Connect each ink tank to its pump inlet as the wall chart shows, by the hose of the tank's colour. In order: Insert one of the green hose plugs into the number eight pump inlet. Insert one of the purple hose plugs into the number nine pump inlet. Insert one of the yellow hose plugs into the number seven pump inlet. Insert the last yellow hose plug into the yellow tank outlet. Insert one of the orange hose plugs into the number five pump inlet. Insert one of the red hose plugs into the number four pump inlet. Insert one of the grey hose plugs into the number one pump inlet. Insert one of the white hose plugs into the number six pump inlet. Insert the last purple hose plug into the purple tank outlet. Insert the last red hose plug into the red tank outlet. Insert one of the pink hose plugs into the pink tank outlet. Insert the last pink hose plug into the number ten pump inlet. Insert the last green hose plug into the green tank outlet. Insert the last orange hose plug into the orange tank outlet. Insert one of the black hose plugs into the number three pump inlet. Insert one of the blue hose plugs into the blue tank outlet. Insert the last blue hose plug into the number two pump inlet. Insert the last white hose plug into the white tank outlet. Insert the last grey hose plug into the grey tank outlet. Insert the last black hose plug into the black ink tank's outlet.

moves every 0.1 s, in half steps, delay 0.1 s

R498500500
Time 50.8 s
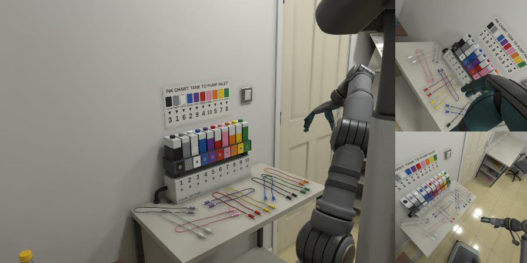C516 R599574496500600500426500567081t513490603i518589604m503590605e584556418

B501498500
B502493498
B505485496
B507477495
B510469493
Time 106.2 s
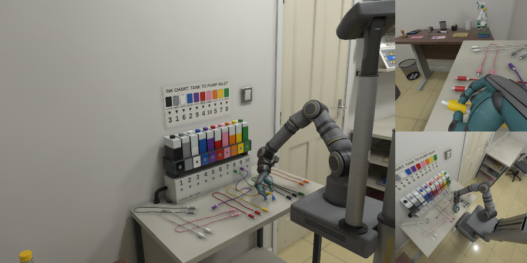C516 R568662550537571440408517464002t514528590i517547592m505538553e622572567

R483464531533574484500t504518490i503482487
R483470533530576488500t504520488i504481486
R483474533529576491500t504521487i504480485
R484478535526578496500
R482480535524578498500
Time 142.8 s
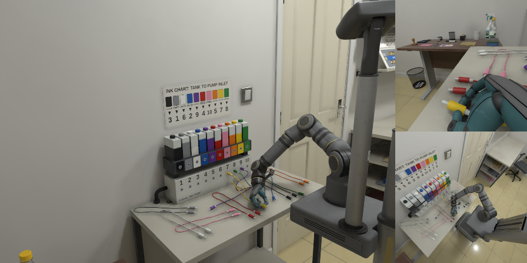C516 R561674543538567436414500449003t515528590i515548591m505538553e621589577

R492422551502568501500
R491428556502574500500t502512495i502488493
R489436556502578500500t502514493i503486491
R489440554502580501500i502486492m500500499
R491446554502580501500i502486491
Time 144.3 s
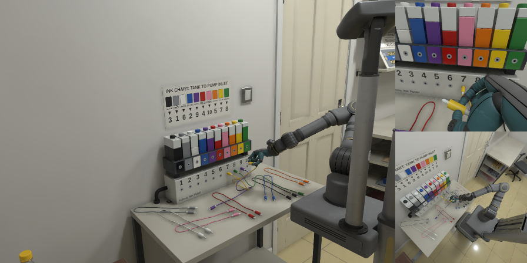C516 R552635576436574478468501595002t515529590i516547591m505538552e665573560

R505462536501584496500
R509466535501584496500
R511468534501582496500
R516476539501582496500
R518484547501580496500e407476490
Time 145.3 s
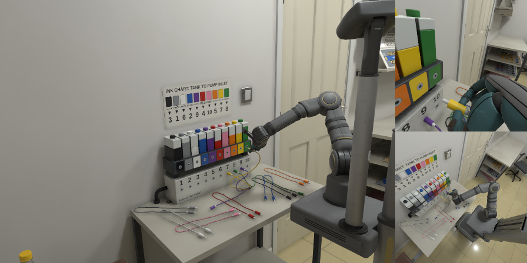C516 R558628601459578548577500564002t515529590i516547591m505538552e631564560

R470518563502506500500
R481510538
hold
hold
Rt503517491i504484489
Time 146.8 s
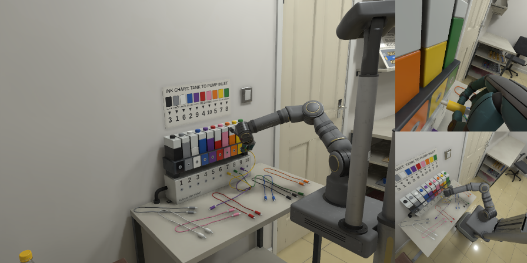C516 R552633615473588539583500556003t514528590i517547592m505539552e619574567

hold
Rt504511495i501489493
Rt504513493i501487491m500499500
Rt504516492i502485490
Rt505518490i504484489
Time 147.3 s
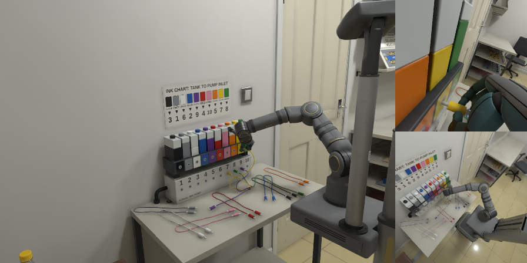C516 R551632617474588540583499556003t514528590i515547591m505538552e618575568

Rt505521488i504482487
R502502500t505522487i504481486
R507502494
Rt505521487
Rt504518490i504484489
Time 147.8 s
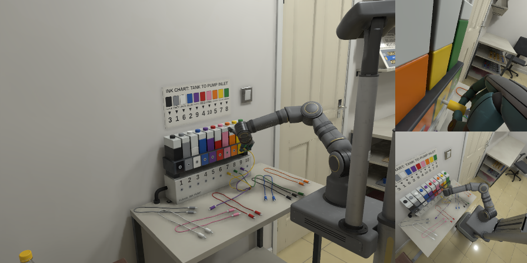C516 R551633617473588540583499556002t515528590i516547591m505538552e618574568

Rt503513493i503487492m500501499
Rt502509496i502491495
hold
Ri502490494
hold
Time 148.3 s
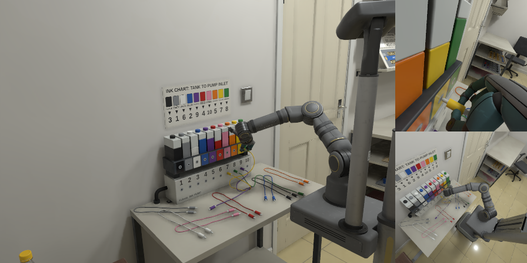C516 R552633616474588540583500556003t517528590i517547592m505539552e619574567

hold
R503498497
hold
R503498497
hold
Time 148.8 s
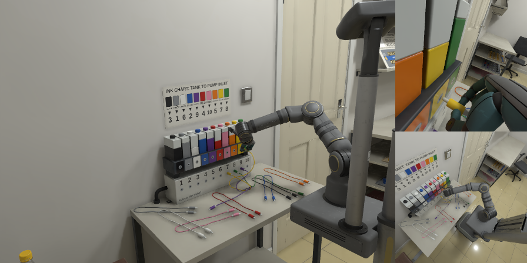C516 R552632616473588540583500556003t517528590i515547592m505539552e619574567

R502500500t499510496m500499501
hold
hold
hold
hold
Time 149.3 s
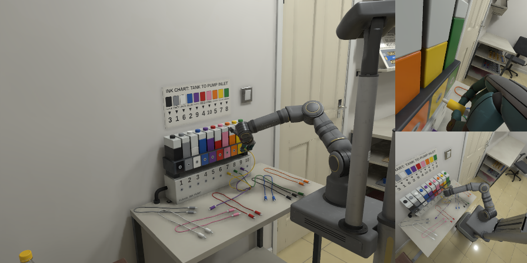C516 R552632615473588540583500556003t516528590i515547592m505538552e619574567

R499498502
R497498503
R495498505
R496498507
R496498509
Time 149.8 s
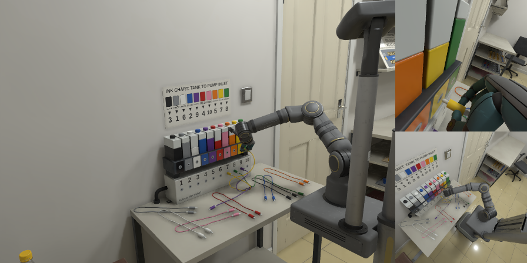C516 R552632616474588540583500556003t516528591i515547592m505538552e619574567

R498500507
R497500505
hold
hold
R500500502t501512494i502488492
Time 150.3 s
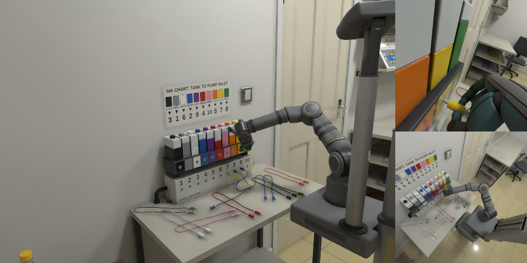C516 R551632617474588540583500556002t515528590i515547592m505538552e618575568

Rt502515493i503486491
Rt502518490i503483488
R497500505t502519489i503481486
R494502508t503521487i505480484
R490502511
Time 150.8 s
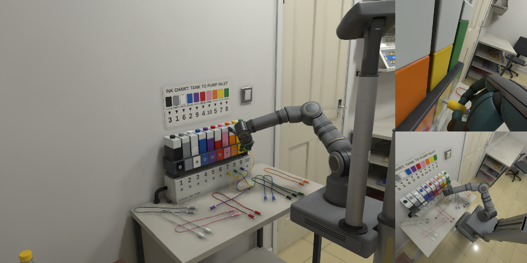C516 R551632617473588540583500556002t515528590i516547592m505538552e618575568

R487502514i505480485
R484502516
R484502518
R484502516
R488502511
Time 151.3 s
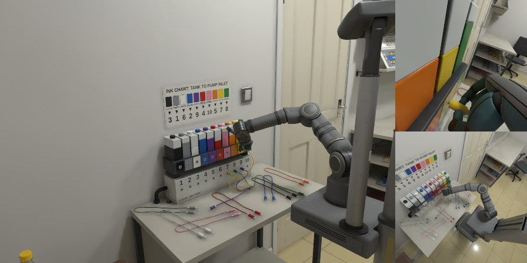C516 R549632619474588540583499556001t515529589i515548592m505538552e616576568

R500500500
R507500496
hold
R502500501
Rt501518488i504482487
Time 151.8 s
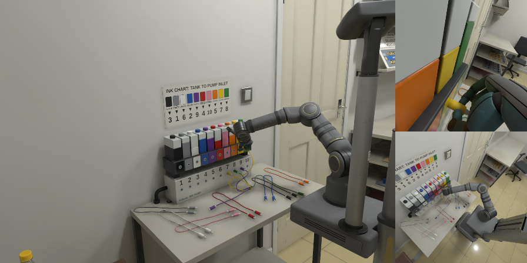C516 R550633619473588540583500556001t516529590i515547592m505538552e617575568

Rt501515491i504485490
Rt500510494i502488493m500501499
Rt500509495i502490494
R500500502
Rt501511495i501489493m500500501
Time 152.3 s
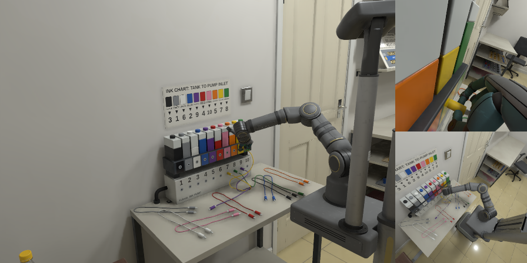C516 R550633619474588540583500556002t515528590i517548592m505538552e617576568

Rt501512494i500488492
Rt500506498i500493497m500500501
Rt501500500i502499500m500500499
Rt500499500i502501500
Rt500498500i501501500
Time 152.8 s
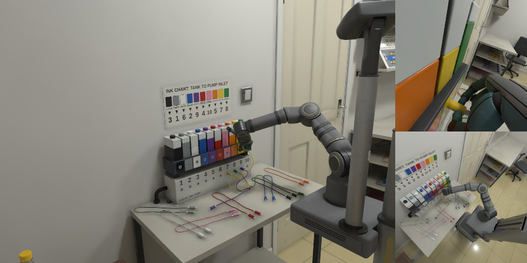C516 R550632619473588540583500556004t515527590i517549592m505538552e617576568

Rt500498500i501502500
Rt500497500i501503500m500500501
Rt500495500i500507499m500499504
Rt499497500i498506499m500500506
Rt500499501i498503500m500498507
Rt500501501i498501500m500499506
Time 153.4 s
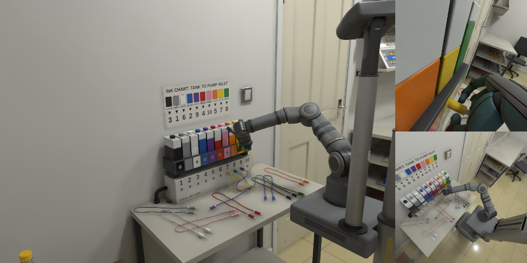C516 R550633619473588540583500556012t515522590i517555592m505538555e617576568

Ri498500500
Rm500500503
R505486495
R514462482m500500502e519480493
R536452470491500496500
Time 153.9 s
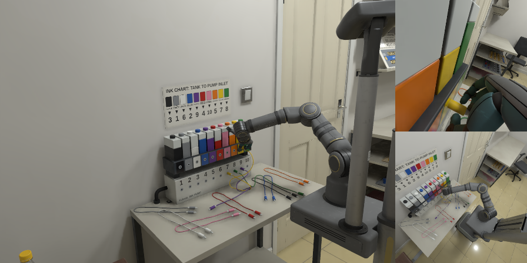C516 R550632619474588540583500556011t515523591i514556592m505536562e617575568

R565466465478500485500
R591498467461500475500
R607530473451500467500
R614550478443500463500
R620560478443500461500
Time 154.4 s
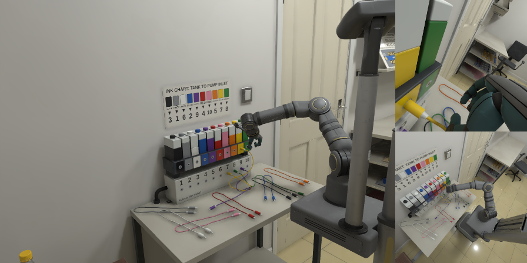C516 R562627612482595526583500556011t515523591i514556592m505536562e627570566

R622562478445500462500e535508508
R622564478446500464500e531508507
R622564478446502464500e519504501
R620566476446502464500e510508506
R618570477446500464500e503514512
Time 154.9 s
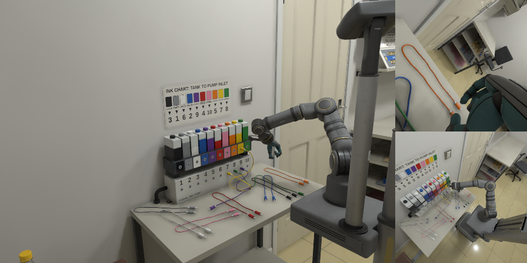C516 R593642605513597480582500557011t515523591i514556592m505536562e635571568

R614574478446500464500e497526521
R602582481451500467500e491540529
R585588485458500471500e490554535
R561586487470500479500
R537578493482500486500
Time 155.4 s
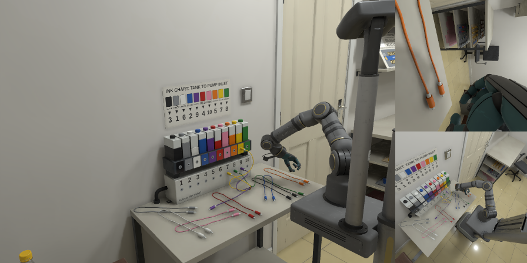C516 R616657600535578448583501556011t515523591i514556592m505536562e634578572

R517558496
R506532499498500499500
hold
hold
hold
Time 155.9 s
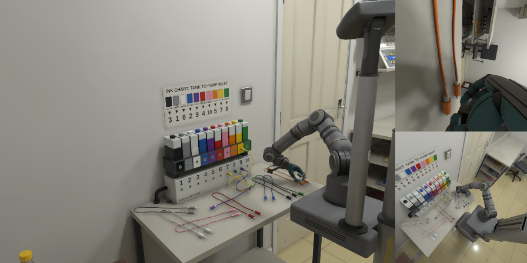C516 R623670598541568439583500556011t515523591i514556592m505536562e633586577

R498504500502500501500
R498510500505500503500
R498516500
R499520502
R500520502
R500516500
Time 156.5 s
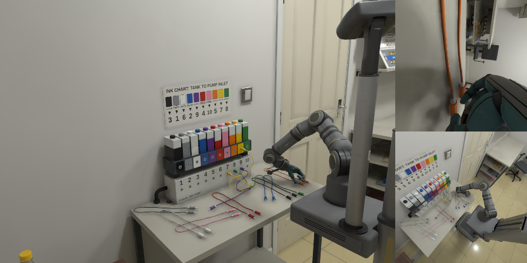C516 R622674598540570441583500556011t515523591i514556592m505536562e633587577

R500510500
R500506500
hold
hold
hold
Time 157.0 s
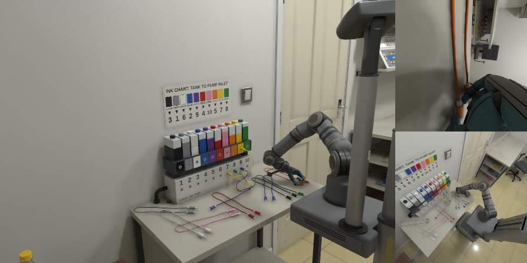C516 R622676598540570441583500556011t515523591i514556592m505536562e632589578

Rt500501500i500498500
Rt500505500i501495500
hold
Ri501495500
Ri500495500
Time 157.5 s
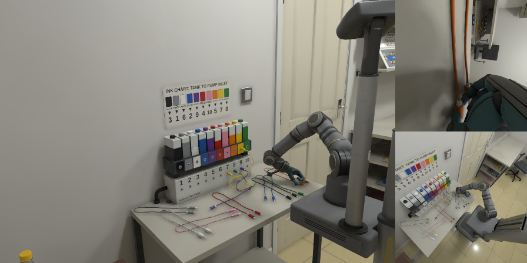C516 R623676598540570441583500556006t515526591i515552592m505536562e632589578

Ri500495500
Rt500501498i500497498m500500499
Rt501507496i502493495m500500498
Rt502512493i503489492m500500497
Rm500500497
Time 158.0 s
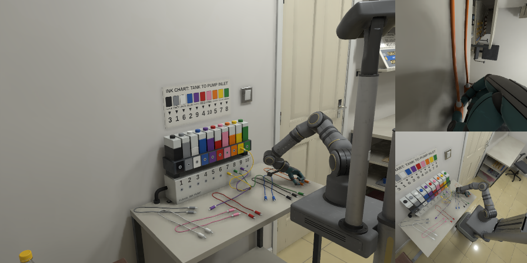C516 R623676598540570441583500556003t515527590i516549591m506536561e632588578

Rt502514493i503487493m500500497
Rm500500497
hold
Rt501514493m500500497
hold
hold
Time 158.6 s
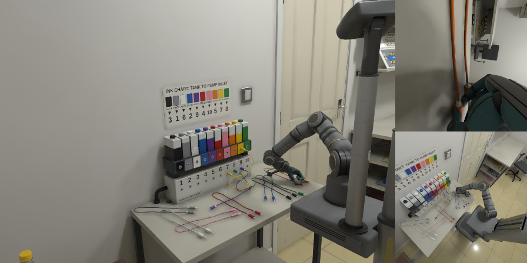C516 R623675598540570441583500556003t515527590i515548592m506536556e632588578

R494474500500494500500m500500498
R484450496500486500500
R463428491500466502500
R442428483502448501500i503487492m500501499
R425438480502432501500
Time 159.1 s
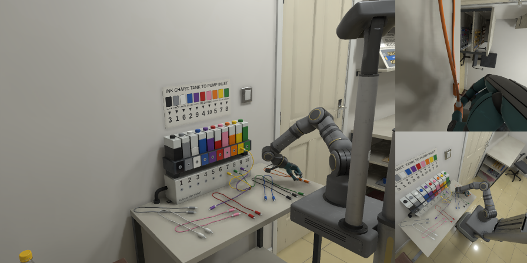C516 R620669598545570444578500563003t515527591i515548592m506537554e632583575

R416454478502426501500e471456468
R412468479501422504500e472466472
R412476477501422504500e475470473
R411482475501420504500e475472475
R413486474501422504500
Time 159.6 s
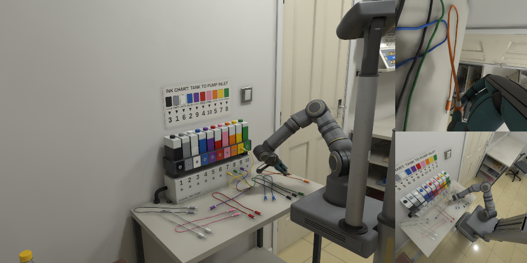C516 R600658593567572482526500597003t515527591i515548592m506537553e625573568

R413488474499422504500
R411490475499422504500
R409492475499422504500
R409494475497422505500e498486484
R412496477497422505500e503488489
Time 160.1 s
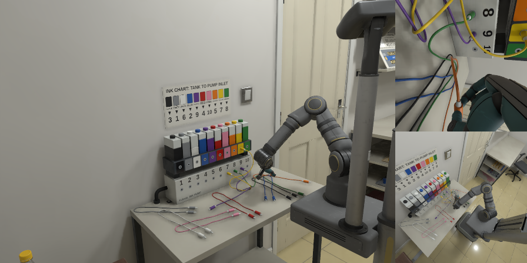C516 R582656589564574520471500596003t515527591i515548592m506537553e621568563

R412496477497422505500e508490492
R412498479497422505500e509490494
R414502478497422505500e512494497
R415502480495422505500e515498500
R417504480495422503500e518502506
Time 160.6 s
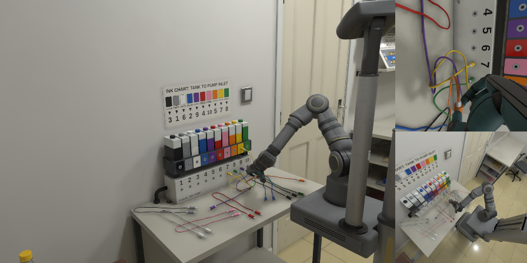C516 R559655584537576553418500557003t515528591i515548592m506537553e621565561

R418504483495422503500e519508512
R418506485494422501500e519514518
R419506489494420501500e516520523
R418508492494420501500e511526526
R417510498494420501500e500530527
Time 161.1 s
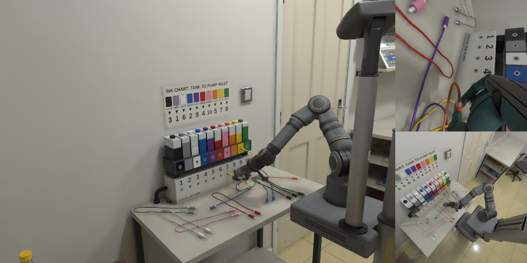C516 R539656580500579562400501499003t514528591i515548592m506537553e625567563

R415512507494424501500
R417512521494432501500
R419514531496442501500
R434510539498460500500
R450508539498476500500
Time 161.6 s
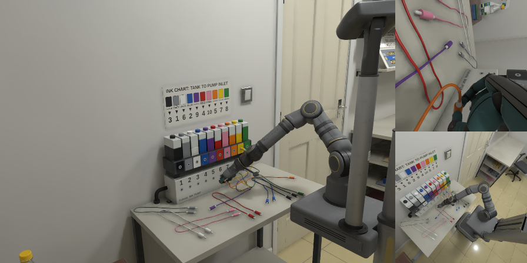C516 R519660582469581551415500448003t514528591i515548592m506537553e619573567

R472504530
hold
R498500507500500500500
R500498502
hold
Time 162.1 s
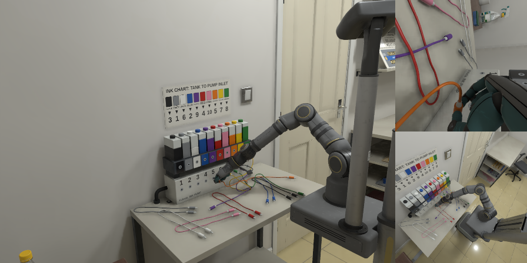C516 R514660586466581548419500442003t514528591i515548592m506537553e612576566

hold
R500500502508500506500
R499500502518500514500
R499498504525500518500
R497496505528500520500
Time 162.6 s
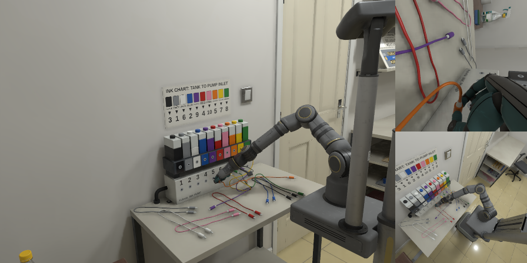C516 R513661587462576553419500442003t514528591i515548592m506537553e615578569

R497496503530500519500
R495496503528500520500
R497496503520500516500
R499496502
R500498500503500503500
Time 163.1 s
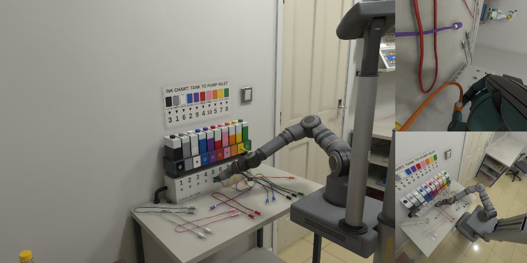C516 R512659588453560565419500442003t514528591i515548592m506537553e624592578

hold
hold
R500500502502498501500
R499502504505496503500t503519488i504482486
R496502507t503523485i505480483
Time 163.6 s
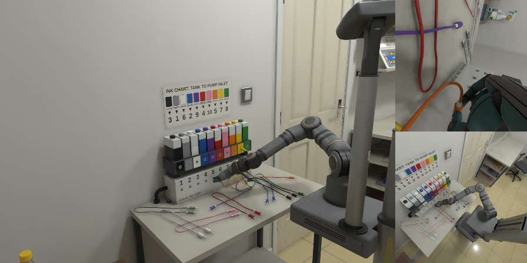C516 R512659588452557566419500441003t514528591i515548592m506537553e624594579

R496500507t504524484i506478482
R494498508
R494498508
R496500507
hold
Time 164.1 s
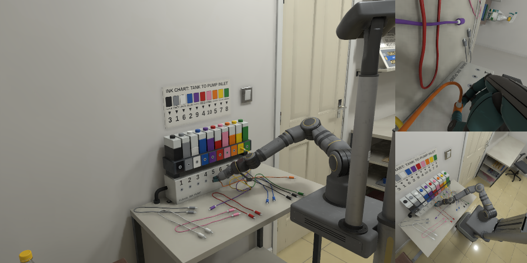C516 R511659589451556567420500440003t515528591i515548592m506537553e624595579

hold
R497498505
R496498509
R495498512
R493500514
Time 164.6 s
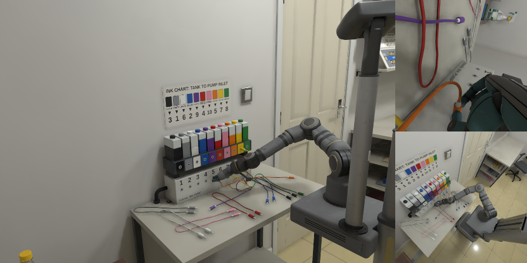C516 R510659590451556567420500440003t515528591i515548592m506537553e624595579

hold
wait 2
R497500511
R495500514
R494500516
R492500518
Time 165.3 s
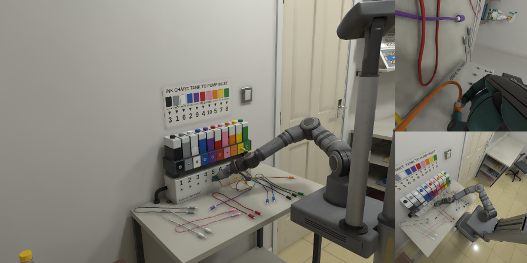C516 R510659591450556566420500440003t515528591i515548592m506537553e623595579

R493500520
R491500521
R491500521
R494502516
hold
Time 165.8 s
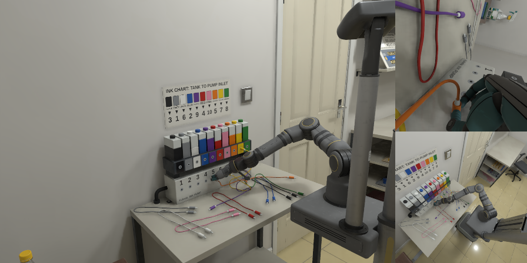C516 R509659592450556566420500440003t517528591i515548592m506537553e622595579

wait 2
R503502503
R507502494
hold
R501502498
Rt502524483i506477480
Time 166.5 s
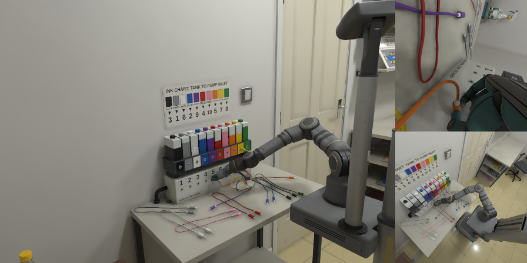C516 R509659592451556567420500441002t516528591i515548593m506537553e623595579

hold
hold
R500500500
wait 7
Rt501518489i504482487
R500500500t500506497i501494497
Rt500499500i500501500
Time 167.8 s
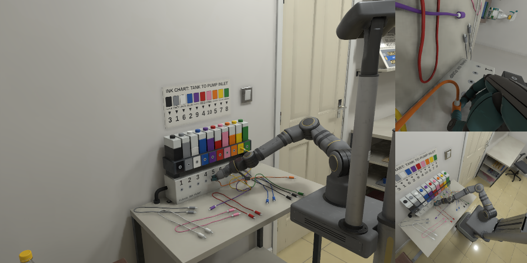C516 R509659592451556567420500440002t516528591i515548593m506537553e622595579

Rt500498500
Rt500498500i499503500
Rt500497500
Rt500494499i499507499m500500502
Rt499495499m500500505
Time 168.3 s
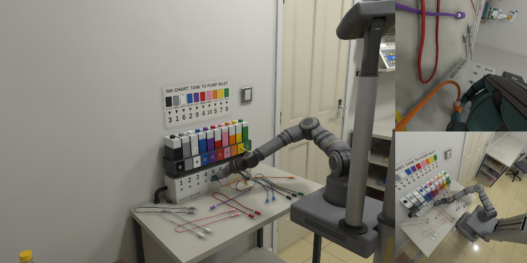C516 R509659592451556567420500440006t515526591i515550593m506537553e622595579

Rt499498499m500498506
Rt499501500i500501500m500499506
Rm500500505
hold
R504494499
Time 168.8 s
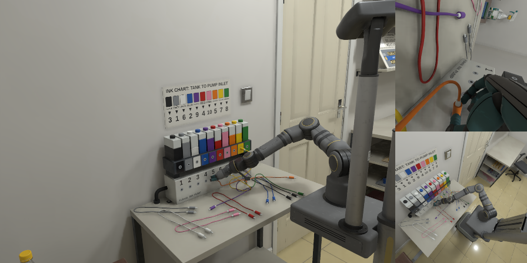C516 R509659592451556567420500440011t514523590i514556592m506536560e622595579

R509476487
R518452475
R532426455
R543410442
R552402427e550406452
